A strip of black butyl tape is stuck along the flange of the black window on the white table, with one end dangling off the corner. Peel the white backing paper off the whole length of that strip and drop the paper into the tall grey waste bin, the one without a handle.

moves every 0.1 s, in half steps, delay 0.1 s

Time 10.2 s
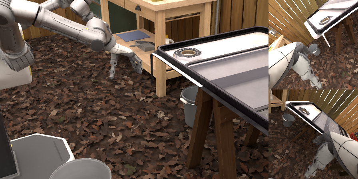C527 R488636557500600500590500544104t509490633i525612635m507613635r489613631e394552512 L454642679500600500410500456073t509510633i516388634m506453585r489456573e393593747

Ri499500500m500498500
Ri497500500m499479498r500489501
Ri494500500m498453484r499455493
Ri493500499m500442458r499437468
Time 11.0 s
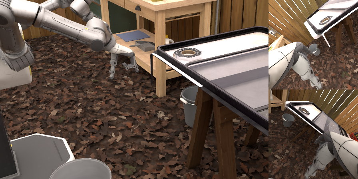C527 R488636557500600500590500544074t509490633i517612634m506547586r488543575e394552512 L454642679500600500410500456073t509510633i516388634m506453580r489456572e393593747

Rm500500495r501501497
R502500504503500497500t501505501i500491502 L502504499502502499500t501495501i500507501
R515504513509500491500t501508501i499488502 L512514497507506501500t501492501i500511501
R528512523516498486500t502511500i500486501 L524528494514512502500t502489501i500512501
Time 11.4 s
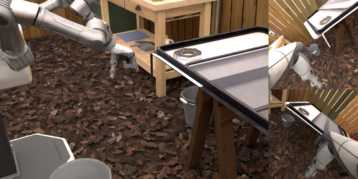C527 R489637558502600502590498544068t509493634i517607635m507547581r490544571e394553512 L454643679500600501410500457068t509507634i516392635m506453580r489456572e393594747

R540520530521498479500t502511500i500489500 L535538491519518503500t502489500i500510500
R548522538526498475500t502510500i500490500 L543546489521522502500t502491500i500510500
R550520543526500475500t502509500i500490500 L548550485522524501500t502491500i500511500
R551520545523500474500t502510500i500496500 L549554482527524501500t502491500i500511500
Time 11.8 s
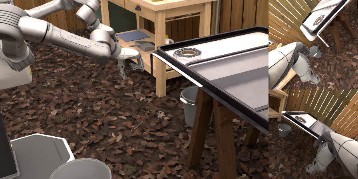C527 R499641566516597518587478543047t511506634i516592636m507547580r490544571e400564504 L463652677498599515405503470048t511494634i516407635m506453580r489456572e399596741

R549520546522500475500t501504500i500496500 L549554482527524501500t502490500i500511500
R548518549520500476500t501504500 L550552480526524499500t502491500i500511500
R544514550515502476500t500501500 L550552480526524499500t502491500i500505500
R543512551512502477500t501512499i501488499m500500498r500500498 L547552479526524499500t501492500i500505500
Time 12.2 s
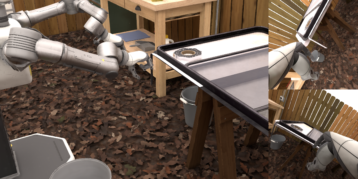C527 R511645576532589532582457538038t512513634i516587636m507547580r490544571e411580498 L474664674501594535401505488030t513483634i516420636m506453580r489456572e406599731

R539510548509502481500t500500501i500499500m500501500r499500500 L547550479528524498500t501493500i500504500
R538508546507502481500t500501500i500499500m500500501 L547548479527524497500t500496499i501511498m500500499r500500499
R535506548503502481500t499496500i499506500m500500501r500500501 L547548477527524497500t500501500i500501500m500499500
R531504550499502483500 L546548480528524498500t500499500i499499500
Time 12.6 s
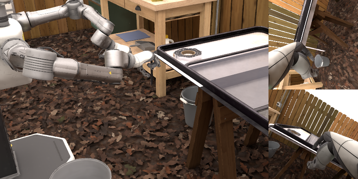C527 R521647586544582537576444535033t513516634i517583636m507547580r489544571e421597496 L486675670508585553400506507018t514475634i517428635m506453580r489456571e413603718

R527502551496502486500 L544548480528524498500t500491499i500506499m500500499r500500499e521538444
R527498551492502488500 L542546481527524497500t500499500i499499500m500500501r500500501
R525496550489502490500 L540544482527524497500t500501500m500500501
R520492550487502491500 L537542485527522497500m500500501
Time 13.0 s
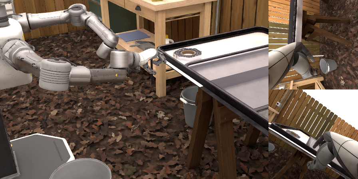C527 R528648597551579533571439536035t513515634i516586635m507547580r489544571e431610500 L496685666519572567403503524015t515472634i517427635m506453580r489456571e417610707

R518490549483500492500 L535540486529522496500
R516488550480498494500 L534540489530522498500
R511486550476498495500 L533538490530522498500
R510484551472498497500 L530536493529522496500e504530450
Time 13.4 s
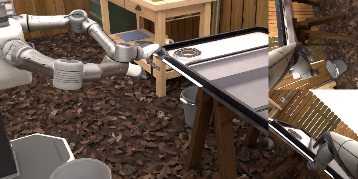C527 R533647607555581522568441545035t513515634i516586635m507547580r489544571e440613508 L505693664531556577408496539020t514475634i516424635m507453580r489456572e420616695

R507482550469498499500 L527534497529520496500e501532453
R504480549468498501500 L525530502530520498500e498546472
R502478548466496502500 L520526504530518498500e496554486
R497480543467494504500 L514522507525516497500e495546494
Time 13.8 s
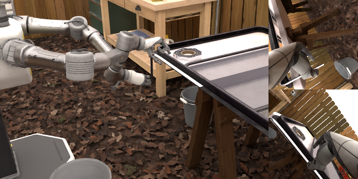C527 R535644617554584505567454558035t513515634i516586635m507547580r489544571e450609518 L512700664543537582414488550020t514475634i516424635m507453580r489456572e420623686

R495482533471496504500 L510518507521514497500e496538495
R495484522481498502500 L507510506514510498500e497528497
hold
R499496503498500501500 L498498501
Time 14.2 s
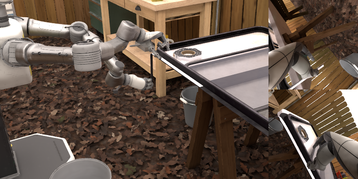C527 R534641622552585491566466567035t513515634i516586635m507547580r489544571e455604527 L514703665550526583419481555020t514475634i516424635m507453580r489456572e419630686

hold
R496496502
hold
hold
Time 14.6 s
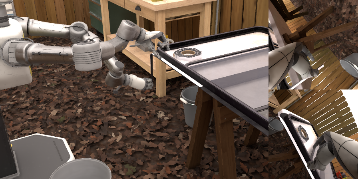C527 R534641622552585491566467567035t513515634i516586635m507547580r489544571e456604528 L514703665550526583419481555020t514475634i516424635m507453580r489456572e419631686

R496496502 L496496502
R496494502
L496496502
L496496502
R496498500
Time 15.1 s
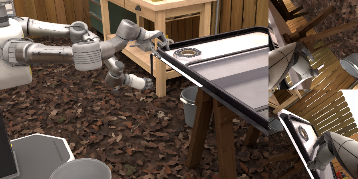C527 R534641622552585491566467567035t513515634i516586635m507547580r489544571e456604528 L514703665550526583419482555020t514475634i516424635m507453580r489456572e419630686

hold
L504502509500498500500t500497500i500503500
L513512525500492500500t501496500i500505500e494536496
L517518534500492500500t501496500e493546499
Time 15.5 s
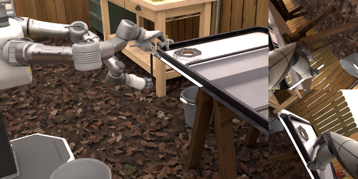C527 R534641622552585491566467567035t513515634i516586635m507547580r489544571e456604528 L515703666550526583418481555019t515474634i516425635m507453580r489456572e419631686

L517520538t501496500i500505500e495532498
L515514533i500505500
L510508522t500497500i500505500
L503504512t500497500i500505500
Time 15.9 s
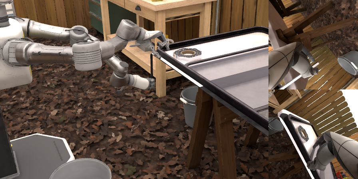C527 R534641622552585491566467567035t513515634i516586635m507547580r489544571e456604528 L519707673546526585416481551011t515469634i516431636m507453580r489456572e418637687

Lt500497500i500505500
L498498501t501497500i501505500
L498498501t501497500i501506500
Lt501497500i501505500
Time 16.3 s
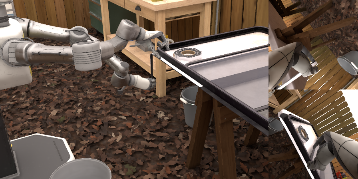C527 R534641622552585491566467567035t513515634i516586635m507547580r489544571e456604528 L520708674547526585416481552005t516466634i517437636m507453580r489456572e418637687

Lt500497501i500506500
Lt500497500i500506499
Lt501496500i501506499
Lt501495500i501505499
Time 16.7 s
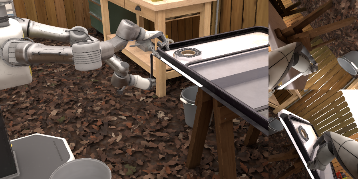C527 R534641622552585491566467567035t513515634i516586635m507547580r489544571e456604528 L520708674547526585417481552000t516462635i518443636m506453580r489456572e418637687

hold
Lt501493500
Lt501494498i501506498r500500499
Lt501489496i501511496m500500498r500500497
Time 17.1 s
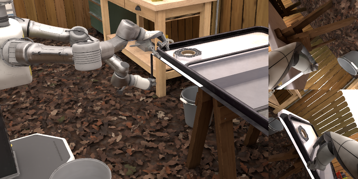C527 R534641622552585491566467567035t513515634i516586635m507547580r489544571e456604528 L520708674547526585416481552000t517461636i518443636m506453580r489456572e418637687

Lt502485495i503516494m500500496
Lt502483495r500500497
Lt502483495m500500497r500500497
Lt502484495i500515494m500500497r500500497
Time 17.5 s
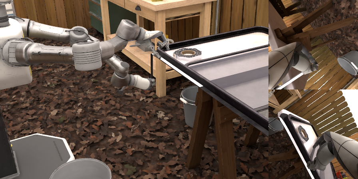C527 R534641622552585491566467567035t513515634i516586635m507547580r489544571e456604528 L520708674547526585416481552000t517461635i521444636m506453576r489456568e418637687

Lt502485495m500500497r500500497
Lt502485495m500500497r500499497
Lt502484495m500500497r500499497
Lt502484495m500500497r500499497
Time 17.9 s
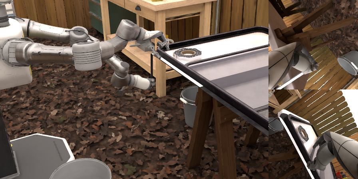C527 R534641622552585491566467567035t513515634i516586635m507547580r489544571e456604528 L520708674547526585417481552000t517461635i518444636m507453573r489455564e418637687

Lt502484495m500500497r500499497
Lt502484495m500499497
Lt502484495r500499498
Lt502484495r500499499
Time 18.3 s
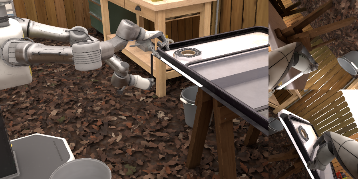C527 R534641622552585491566467567035t513515634i516586635m507547580r489544571e456604528 L520708674547526585417481552000t517461635i518444636m507452569r489454561e418637687

Lt502484495m500499499
Lt502484495
Lt502484495
Lt502484495
Lt502484495
Lt502484495
Lt502484495
Lt502484495
Lt502484495
Lt502484495
Lt502484495
Lt502484495
Lt502484495
Lt502484495
Lt502484495
Lt502484495
Lt502484495
Lt502484495
Lt502484495
Lt502484495
Lt502484495
Lt502484495
Lt502484495
Lt502484495
Lt502484495
Lt502484495
Lt502484495
Lt502484495
R494496507498498501500 L489494505500498500500t501489496i502510496m500500501r500500501
R491496515495496502500 L475492509500496500500t499505499i500492501m500501506r500502505
R485494526489494505500 L464486512500492500500t496521499i498473500m500502509r500503510
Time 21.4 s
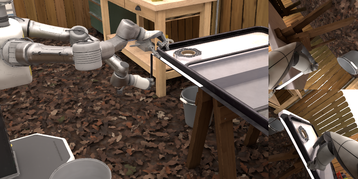C527 R533641624551585490565468569035t513515634i516586635m507547580r489544571e456603529 L517708675546526585416481551000t517461635i518443636m507452569r489454562e418636689

R481492537486492508500 L454482514500490500500t496526499i498468500m500500507e503470521
R477490541484492509500 L450476516500488500500m500499504r500501506e505454511
R474490545483492510500 L449472514500488500500m500500502e507444497
R473490547483492510500 L451468513500486500500m500501504e508438483
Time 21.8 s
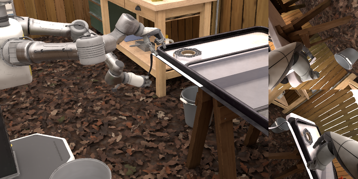C527 R530640630547587484563479575035t513515634i516586635m507547580r489544571e459601534 L509704678541526588413481546037t513485634i516413636m507452577r489457570e419630692

R470490551483490510500 L450466511500484500500e506444480
R470488551483490510500 L454462510500484500500
R469486553481490511500 L457458506500484500500
R465486559481490511500e516470570 L460454503500484500500
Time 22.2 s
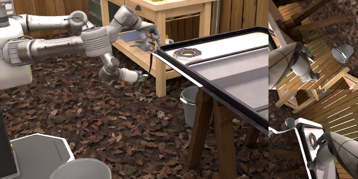C527 R524638641542588476559494581035t513515634i516586635m507547580r489544571e463596545 L498697681532526591409482537039t512487633i516411636m507453580r489457571e420617691

R462486563480490513500 L466450498501482502500
R459484569478488514500 L472444495503488501500
R453482576476488515500 L478436495504496500500
R449478582472488515500 L480428494507504501500
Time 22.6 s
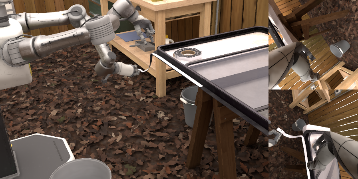C527 R516636654535587465551513585035t513515634i516586635m507547580r489544571e466590561 L491687680524525594406481530039t512487633i516411636m507453580r489457571e420608692

R446478585470486516500 L481424493510508502500
R445480584471486518500 L488422492514512502500e489442505
R446482581471486518500 L491422491520516504500e487444506
R449484576471486518500 L493422490521518504500
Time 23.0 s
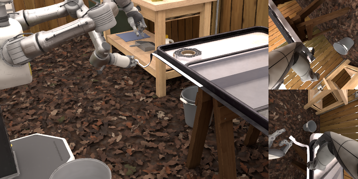C527 R505631671528582450539538584035t513515634i516586635m507547580r489544571e466584586 L489670679532517593409477535039t512487633i516411636m507453580r489457571e418595693

R452486570471486518500 L494424492521518502500
R455488562471488518500 L495428494521518502500
R460492553471488518500 L495432498522520501500
R467498539471488518500 L493438503522520501500
